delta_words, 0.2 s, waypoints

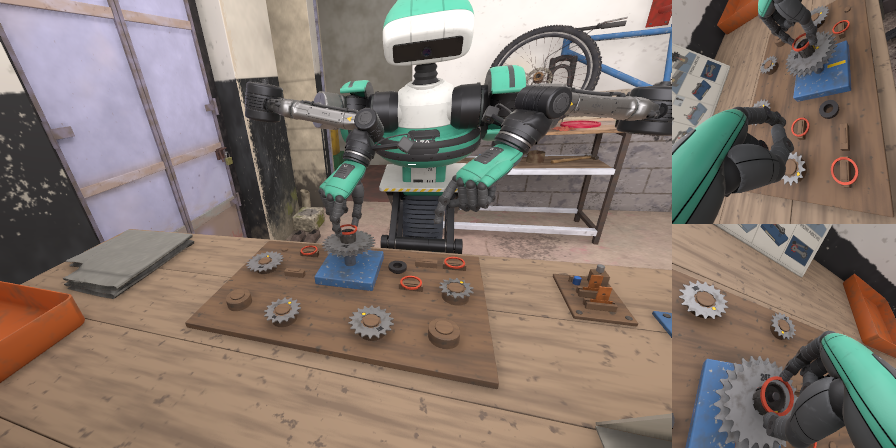R -5 292 597, -4 100 1, -68 -2 -74, 24, tips 14 19 124, 15 71 125, 6 45 62, -10 42 56, -22 42 51. L 237 265 544, 2 100 0, 98 -2 22, 0, tips 33 -78 94, 29 -110 121, 6 -40 64, -10 -38 59, -22 -37 54. Base. Camera 421, -4 43 90, 100 10 0

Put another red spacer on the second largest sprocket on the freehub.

R down 4 away 1 tipright 1 close 15t502513498i501489498m500499501r500500500l501499501 L right 0t500500500m500501500r500500501l500500500 B500500500
